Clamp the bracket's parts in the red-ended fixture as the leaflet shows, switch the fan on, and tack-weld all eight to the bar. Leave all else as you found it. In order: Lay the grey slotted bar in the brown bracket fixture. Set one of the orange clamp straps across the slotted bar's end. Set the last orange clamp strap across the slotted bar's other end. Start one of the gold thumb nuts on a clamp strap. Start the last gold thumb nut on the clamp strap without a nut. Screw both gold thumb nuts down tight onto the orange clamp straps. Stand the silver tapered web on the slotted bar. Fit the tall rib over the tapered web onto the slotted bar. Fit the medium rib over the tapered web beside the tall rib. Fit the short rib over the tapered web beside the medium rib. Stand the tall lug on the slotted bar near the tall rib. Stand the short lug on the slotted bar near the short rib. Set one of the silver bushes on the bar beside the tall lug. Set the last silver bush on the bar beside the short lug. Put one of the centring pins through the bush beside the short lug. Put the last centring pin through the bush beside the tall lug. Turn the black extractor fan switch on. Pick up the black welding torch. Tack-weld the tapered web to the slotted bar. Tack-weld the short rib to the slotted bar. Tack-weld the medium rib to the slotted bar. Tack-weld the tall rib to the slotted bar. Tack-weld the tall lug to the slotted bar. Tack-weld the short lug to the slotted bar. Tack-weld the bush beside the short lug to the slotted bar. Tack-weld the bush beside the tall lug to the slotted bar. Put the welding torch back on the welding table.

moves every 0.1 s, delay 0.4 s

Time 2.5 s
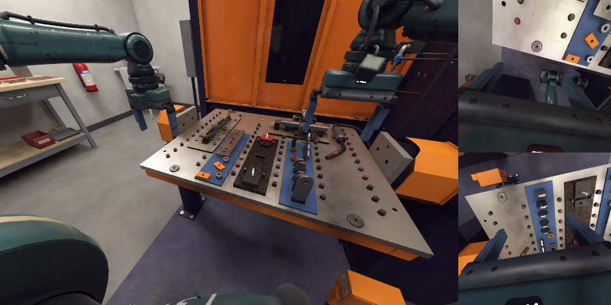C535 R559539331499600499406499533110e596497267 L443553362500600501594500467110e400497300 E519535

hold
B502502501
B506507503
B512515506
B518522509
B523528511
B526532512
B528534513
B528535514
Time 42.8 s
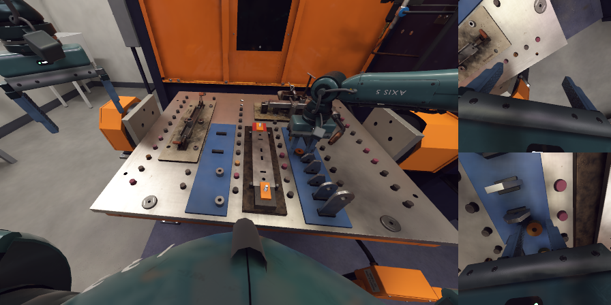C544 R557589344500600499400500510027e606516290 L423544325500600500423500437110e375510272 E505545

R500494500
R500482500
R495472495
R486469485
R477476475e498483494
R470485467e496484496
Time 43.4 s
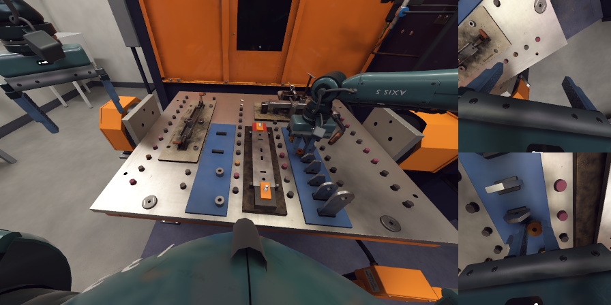C545 R557586344499600499400499510026e606515289 L423544325500600500423500437110e375510271 E505545

R467493464e495487498
R465496463e492489501
R466497463e490489503
R466497463e488489504
R466496463e485488505
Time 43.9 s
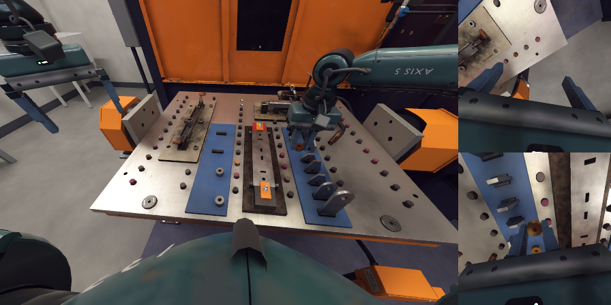C544 R547575333500600499400500510026e605507287 L423544325500600500423500437110e375510272 E505545

R466496463e482487506
R471497468e482488506
R479499476
R487501486
R494500494
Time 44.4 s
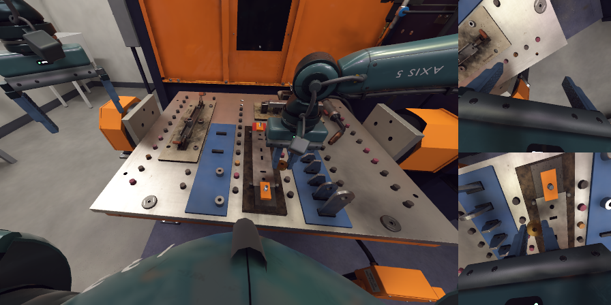C544 R529573313500600499400500510026e597501289 L423544325500600500423500437110e375510272 E505545

hold
hold
hold
R501501500
R502503500
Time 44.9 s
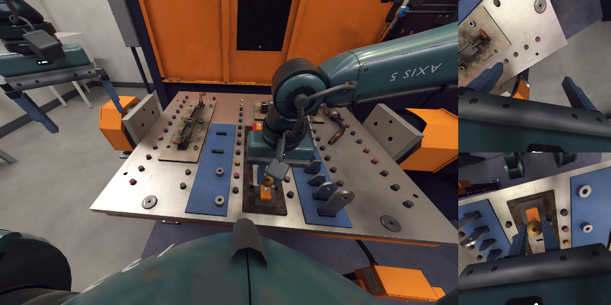C544 R521573304500600499400500510026e593498291 L423544325500600500423500437110e375510272 E505545

R502505500
R501505500501500500500
R500505500
R500505500
R500505500
R500505500
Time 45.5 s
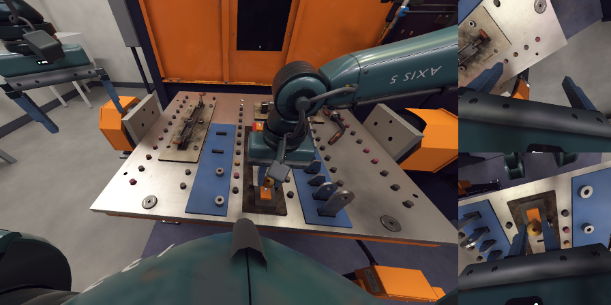C544 R522575304500600499400500510026e593499291 L423544325500600500423500437110e375510272 E505545

R500505500
R500505500
R500504500
hold
R500500500
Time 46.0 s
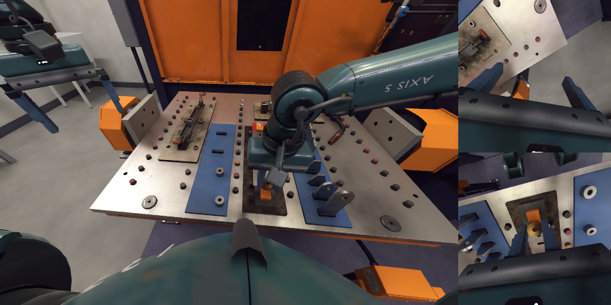C544 R521577304500600500400500510026e593500292 L423544325500600500423500437110e375510272 E505545

hold
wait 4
R500500500500522500500
R500500500500545500500e496489496
R500500500500556500500
R501500500500556500500e494485493
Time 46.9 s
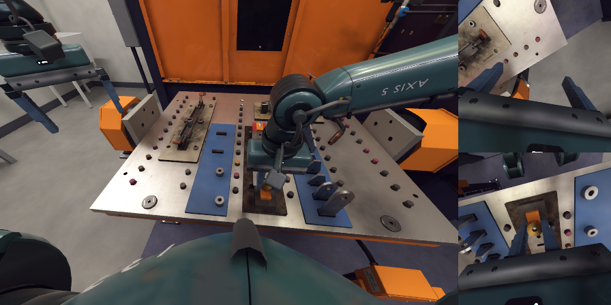C544 R521578304500600500400500510026e593501292 L423544325500600500423500437110e375510272 E505545

R501500500500556500500
R501500500500556500500e492484493
R501500500500557500500
R501500500500557500500e489482491
R501500500500557500500
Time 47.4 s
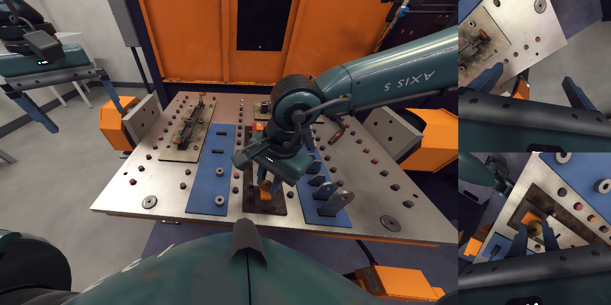C544 R521578304500600500456500590026e590494289 L423544325500600500423500437110e375510272 E505545

R501500500500556500500
R501500501500556500500e486482489
R501500501500557500500
R501499501500557500500
R501499501500556500500e480481487
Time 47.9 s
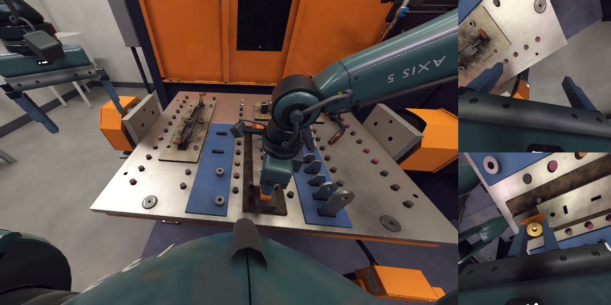C544 R521578304500600500545500589026e584486285 L423544325500600500423500437110e375510272 E505545

R501499501500556500500e484484489
R501499501500557500500e493493495
R501499501500557500500e500500499
R501499501500557500500e500499499
R501499501500557500500e500499499
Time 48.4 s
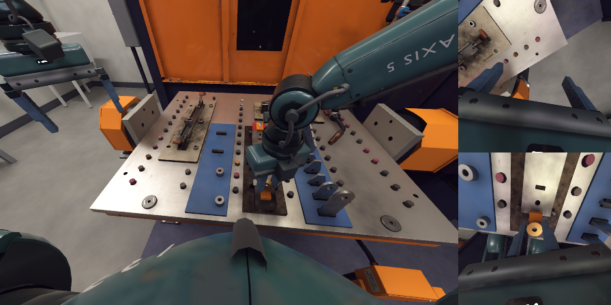C544 R521578304500600500600500499026e576477279 L423544325500600500423500437110e375510272 E505545

R501499501500556500500e499499499
R501499501500556500500
R501499501500553500500
R501499501500534500500
R501499501500513500500
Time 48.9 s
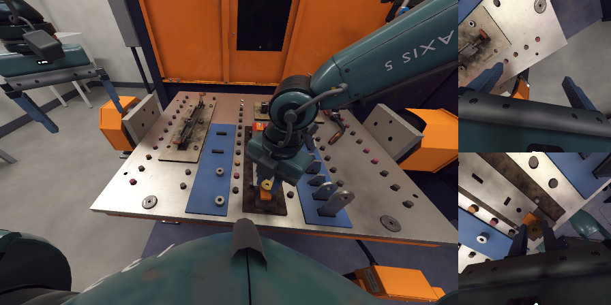C544 R521578304500600500559500419026e575476279 L423544325500600500423500437110e375510272 E505545

hold
hold
R500500500500500500500
hold
hold
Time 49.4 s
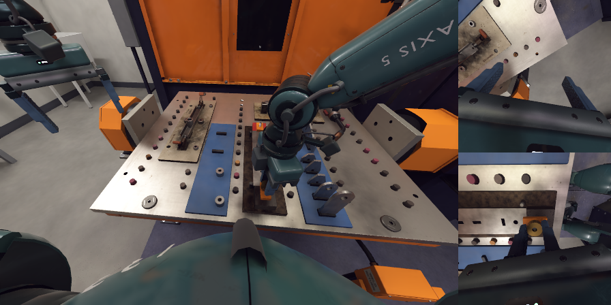C544 R521578304499600499512500401026e569472276 L423544325500600500423500437110e375510272 E505545

hold
R500500500500499500516
hold
R500500500500500500500
hold
R500499500
R501489501500498500500
R502478503500495500500
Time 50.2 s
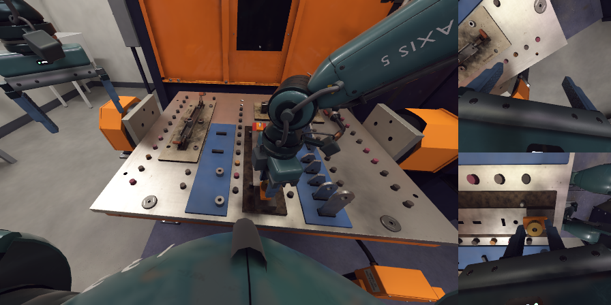C544 R521578304499600499512500401042e569472276 L423544325500600500423500437110e375510272 E505545

R505480507500488500500e524506499
R507491511500480500500e527515510
R510500515500472500500e525520516
R512503519500465500500e522520515
R515505522500458500500
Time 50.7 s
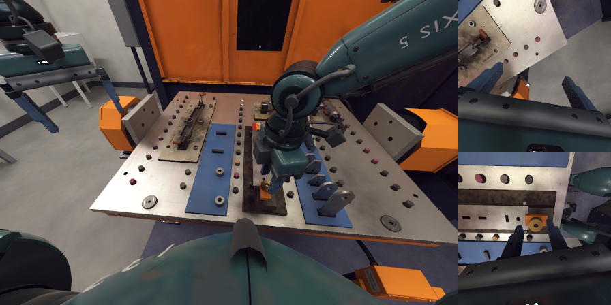C544 R523571306499600500524500403042e575472274 L423544325500600500423500437110e375510272 E505545

R517506526500452500500
R517505528500449500500
R518505528501448500500
R518506528501447500500
R519506528501446500500e513523509
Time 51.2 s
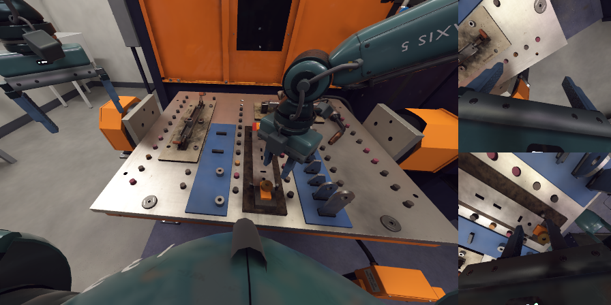C544 R530573317499600499583500444042e588484282 L423544325500600500423500437110e375510272 E505545

R518506528500446500500e510521508
R518505528500446500500e509521508
R518506528501446500500e508521508
R518506528501447500500e506520508
R518506529501447500500e503518508
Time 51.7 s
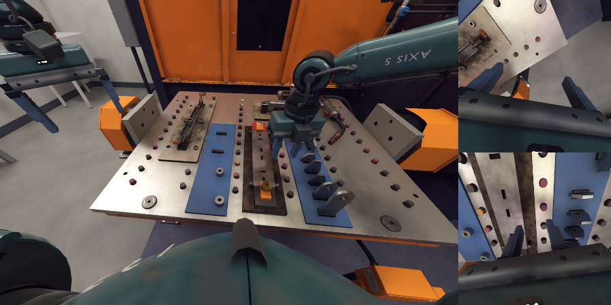C544 R539576332499600499594501535042e596497288 L423543325500600500423500437110e375510272 E505545

R519505529500446499500
R518505528500447500500
R517505526500449500500
R516505524501454500500
R514504521501460500500
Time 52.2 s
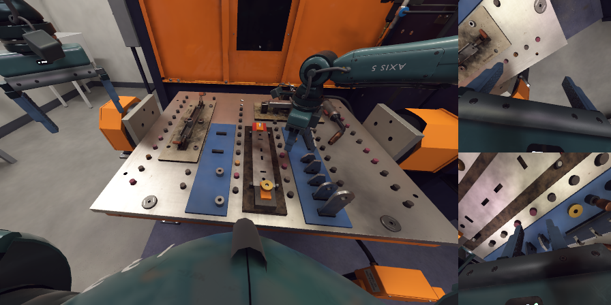C544 R549579347500600499524501597042e599508292 L423544325500600500423500437110e375510272 E505545

R511503517500467500500
R509503514500473500500
R506502510500480499500
R504501507501487500500
R502500504501493500500
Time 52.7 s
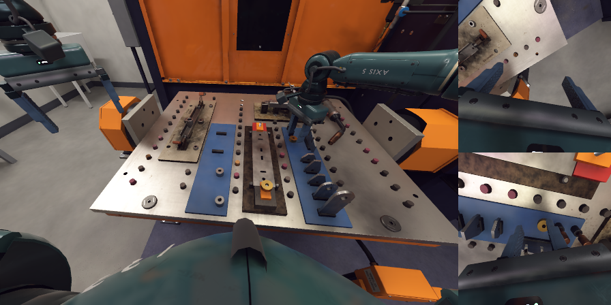C544 R556581358499600499454501589042e598516296 L423544325500600500423500437110e375510272 E505545

hold
hold
R498508500e497499502
R496515501500500501500
R497518501
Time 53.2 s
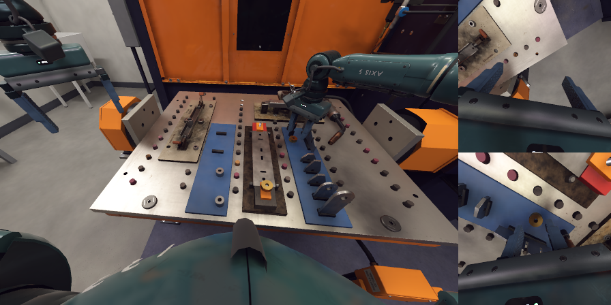C544 R558582360499600500439500579042e597518297 L423544325500600500423500437110e375510272 E505545

R499515500
R500509499
R500503500
hold
R500500500500500500460
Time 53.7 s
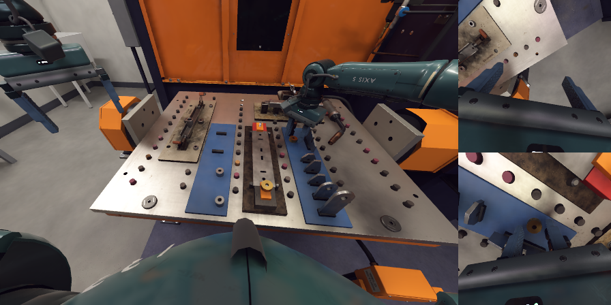C544 R557588361499600500439500579042e596520298 L423544325500600500423500437110e375510272 E505545

R500500500500500500460
R500500500500500500462
hold
hold
hold
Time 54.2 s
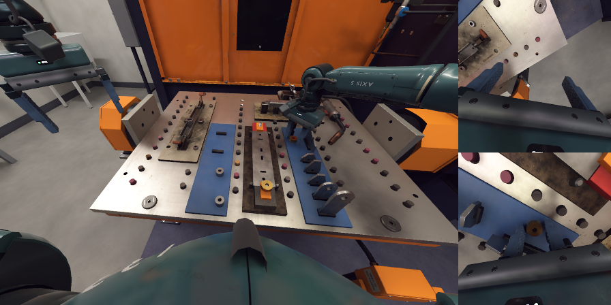C544 R557589361499600500439499580027e596520298 L423544325500600500423500437110e375510272 E505545

R499498500
R497490501
R492481503
R480477508
R468479513
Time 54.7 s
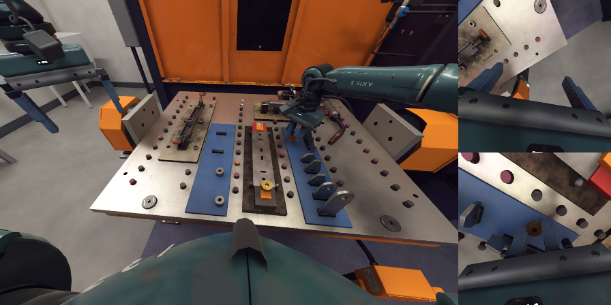C544 R557589361499600500439500580026e596520298 L423544325500600500423500437110e375510272 E505545

R460481515
R459483515
R459484515
R462486515
R471491511
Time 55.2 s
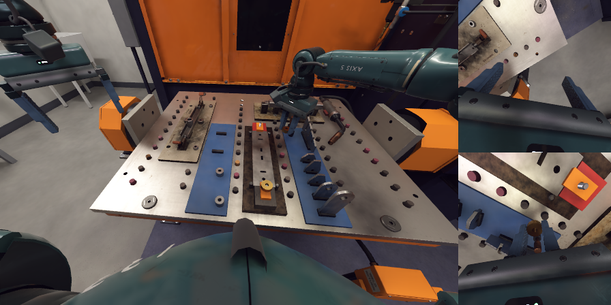C544 R545579365499600499439500579026e586517302 L423544325500600500423500437110e375510272 E505545

R482498507
R492501504
hold
hold
hold
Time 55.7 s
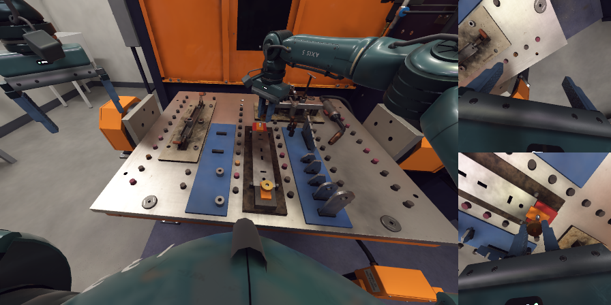C544 R528573372499600499439500580026e568517307 L423544325500600500423500437110e375510272 E505545

R500501499
R500503499
R500504499
R500505499
R499505499
R500505500
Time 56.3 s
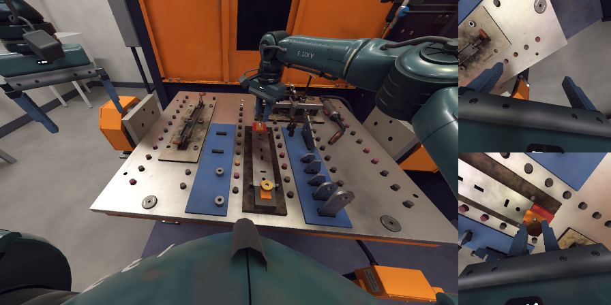C544 R527574372498600499439500579026e567518308 L423544325500600500423500437110e375510272 E505545

R500505500
R500506500
R500506500
R500505500
R500503500
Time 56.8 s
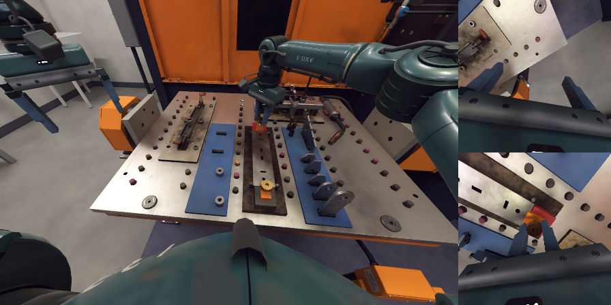C544 R527577371498600499439500579026e568519308 L423544325500600500423500437110e375510272 E505545

R500502500
hold
hold
R500502500499523500500 L513504497500499500460
R500502500499545500500e497495499 L527508494500497500460
R500502500500556500500 L540511491500496500460
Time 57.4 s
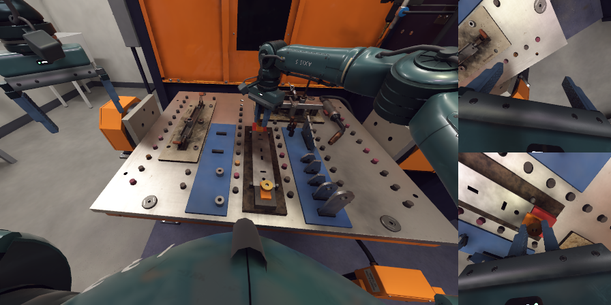C544 R527578372498600499439500579026e568520308 L423544325500600500423500437110e375510272 E505545

R500502500500557500500 L546513490500496500460
R500502500499557500500 L550515488500495500460
R500502500499558500500 L551515488500495500460e524480521
R500502500500558500500 L552515488500495499467e528478522
R500502500500557500500 L552515489500495499500e532479523
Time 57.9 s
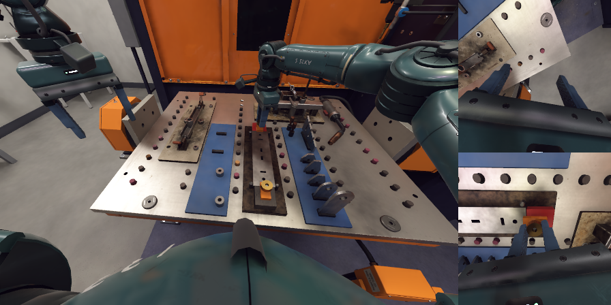C544 R527578372499600499506501600026e567518308 L438548322500600500426500433078e379506277 E505545

R500502500499557500500 L552515488500495499500
R500502500499557500500 L551515488500495499500
R500502500500557500500e496493499 L551515488500495499500
R500502500500557500500 L552515489500495500500
R500502500500557500500 L552515489500495500500
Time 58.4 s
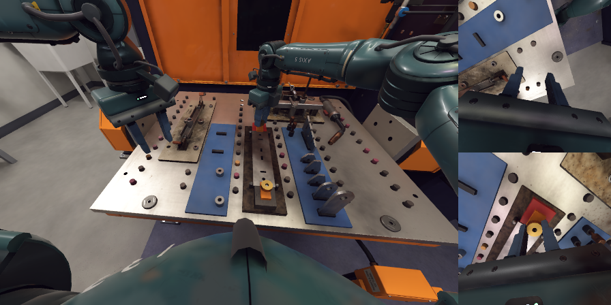C544 R527578372499600499589502546026e566516307 L464556316500600500432500427036e395495289 E505545

R500502500500557500500 L552515489500495499500
R500502500499557500500 L551515489500495499500
R500502500499557500500e500501499 L552514489500495499500
R500502500500557500500 L552514489500495499500
R500502500500557500500e501501500 L549514490500496500500
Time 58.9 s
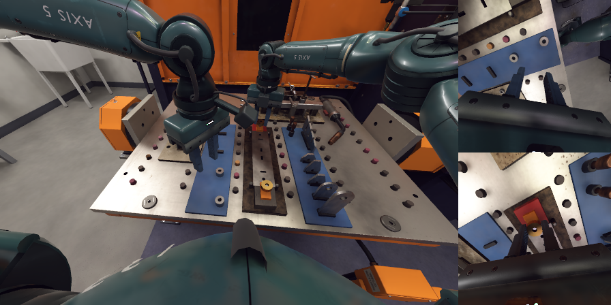C544 R527579371499600499580500439026e564513307 L494565309500600501440500420036e420489301 E505545

R500502500500557500500 L540512492500496500500
R500502500500557500500 L530508494
R500502500499557500500 L516504497
R501502500499554500500
R501502500500534500500
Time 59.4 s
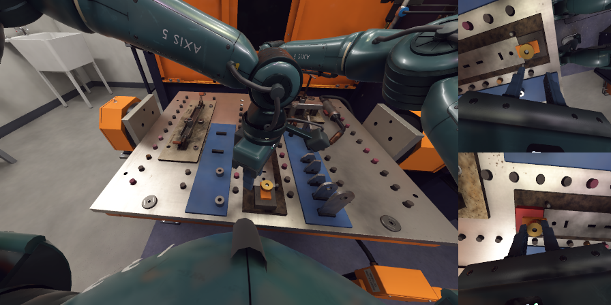C544 R527578371499600499489499401026e564512307 L518571304499600500446500416036e446489305 E505545

R501502500500514500500
hold
hold
hold
hold
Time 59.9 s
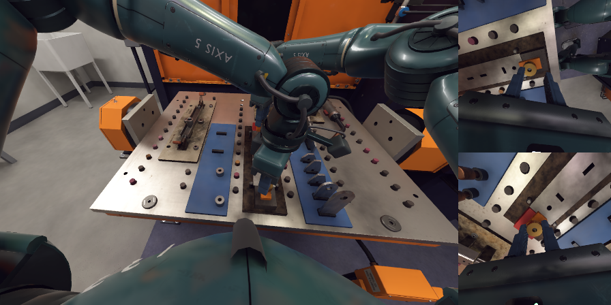C544 R527579371499600499433499425026e562511306 L520572303500600500446500416036e451490305 E505545

L500500501
L500500501500499500500
L500500501
hold
hold
R500500500500500500500
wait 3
R500500500500500500510
hold
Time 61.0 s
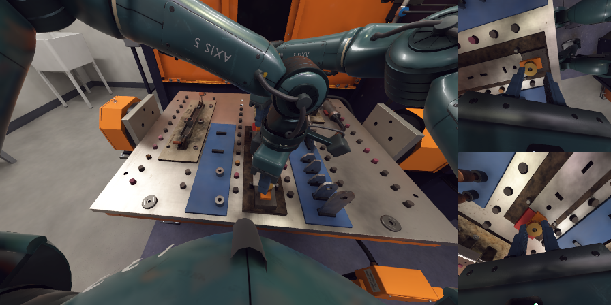C544 R527579371499600499433499426026e562510306 L520572303500600501447500415036e450490305 E505545

hold
hold
R500500500500491500500
R500501500500470500500 L501501502
R501502500500452500500 L502502503
R501501500500444500500 L502503503
